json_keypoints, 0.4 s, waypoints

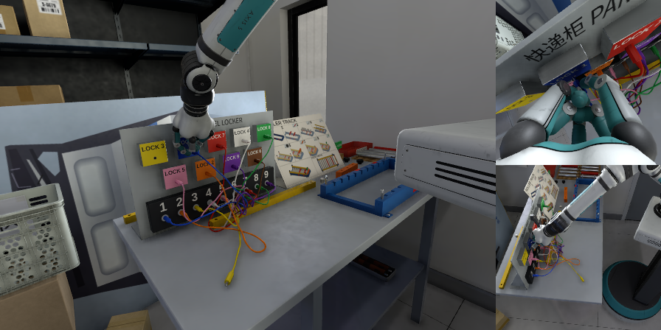R 614 484 243, 62 13 -77, -67 -42 -61, 25, tips 0 17 120, 11 3 144, -15 -21 74, 12 -15 96, -12 5 145. Base. Camera -130 504 386, 94 -23 -27, -26 -96 -7
{"arm": {"points": [539.8, 468.6, 336.3, 629.4, 493.4, 257.2, 599.0, 474.4, 229.7], "thumb": [0.0, 16.6, 120.2], "index": [10.6, 3.1, 144.3], "middle": [-15.3, -21.1, 74.0], "ring": [12.3, -14.7, 96.4], "little": [-12.4, 4.6, 144.7]}, "base": [0.0, 0.0, 0.000]}

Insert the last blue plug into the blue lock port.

{"arm": {"points": [543.3, 472.2, 337.0, 635.4, 498.6, 260.2, 600.5, 476.7, 228.4], "thumb": [0.0, 27.7, 100.7], "index": [-5.8, 1.0, 135.0], "middle": [-13.1, -18.1, 89.7], "ring": [12.0, -16.8, 93.2], "little": [3.3, 0.1, 136.9]}}
